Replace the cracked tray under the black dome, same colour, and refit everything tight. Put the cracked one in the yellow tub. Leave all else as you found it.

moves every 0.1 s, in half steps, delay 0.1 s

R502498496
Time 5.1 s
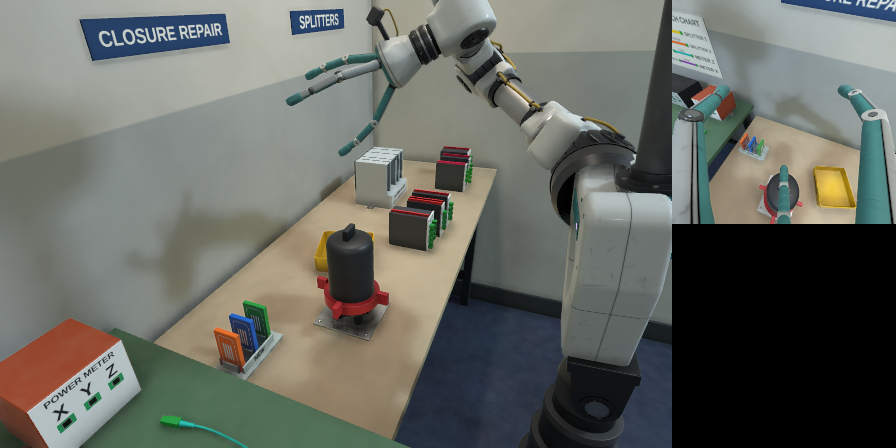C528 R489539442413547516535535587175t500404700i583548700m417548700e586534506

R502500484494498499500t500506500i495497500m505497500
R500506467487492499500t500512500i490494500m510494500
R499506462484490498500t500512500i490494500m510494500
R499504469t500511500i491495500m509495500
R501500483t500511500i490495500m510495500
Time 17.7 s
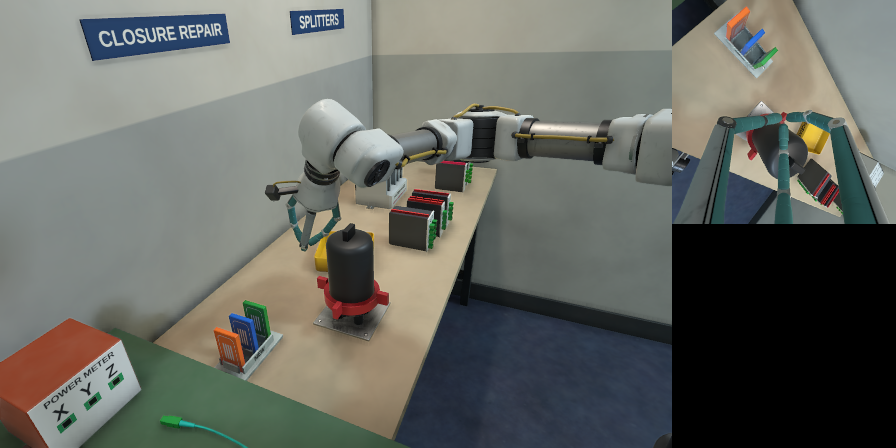C528 R479606429479588543520461590008t500490699i509505700m490505699e569558449

R510624505e490548480
R515616509e508554497
R515590509
R513564506502500499500
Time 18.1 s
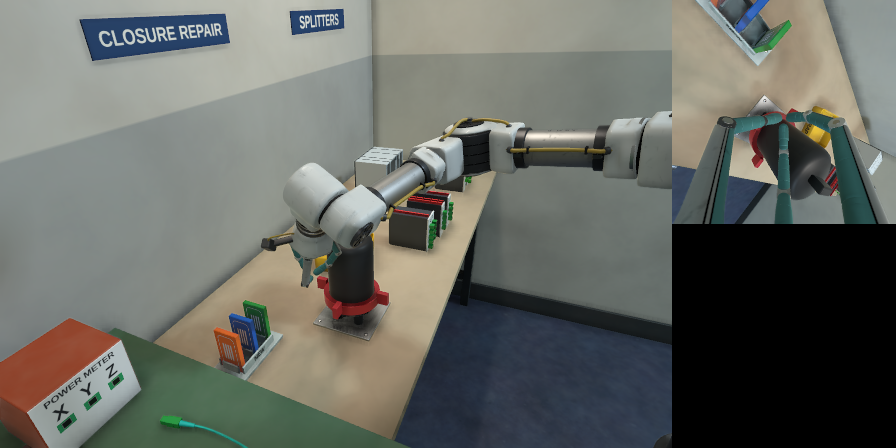C528 R481625430488585552522452585008t500490699i509505700m490505699e565563444

R508538502
R504520500
hold
hold
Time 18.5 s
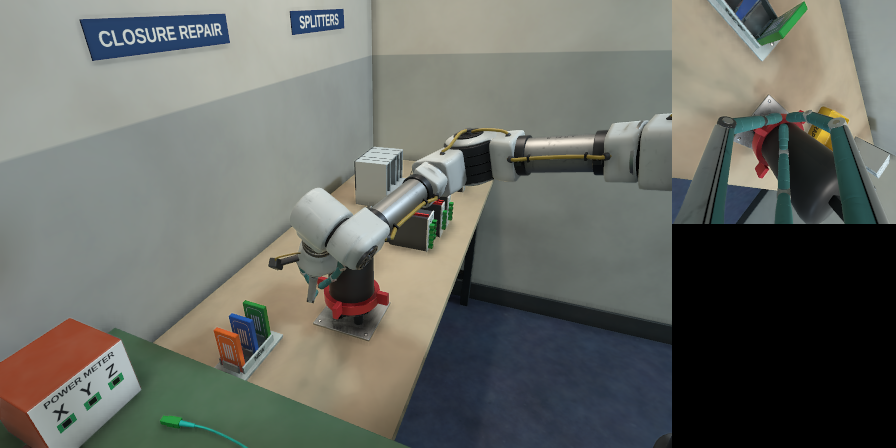C528 R482634431489585552522451584008t500490699i509505700m490505699e566568444

hold
hold
R508522502
R514546507499500503500
R521568510499498503500
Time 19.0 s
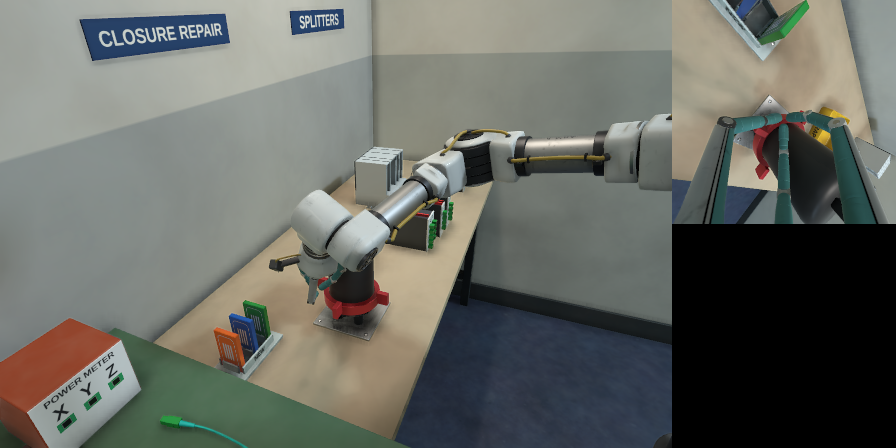C528 R482635431489585552522451584008t500490699i509505700m490505699e566568444

R523572509498496504500e525534517
R530562495495490508500e538530530
R540546481493482514500e555524545
R560526468488474518500e575520561
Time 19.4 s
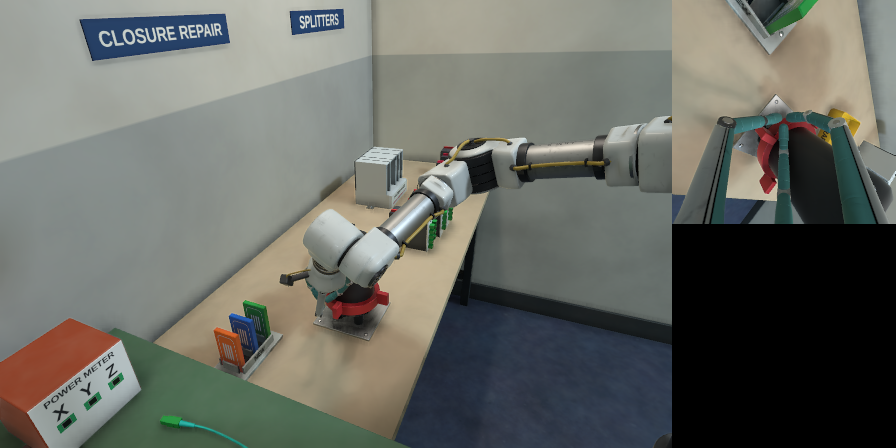C528 R485645433486585551522452585008t500490699i509505700m490505699e570573447

R579514463485468517500e592514572
R594510468483464514500m492497503e608510578
R605510477483462511500m491497504e620504579
R611510495483462506500m489497504
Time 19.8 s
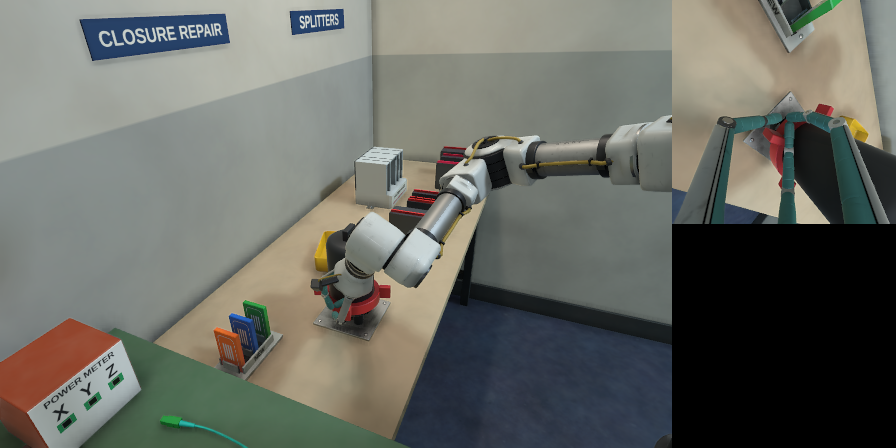C528 R494647428471586543512459590009t500490699i510505700m500511697e583575457

R612510511484462505500m485491504
R608510530483462504500m483489504
R603508548483462504500m481490504
R590506566483462504500e679458556
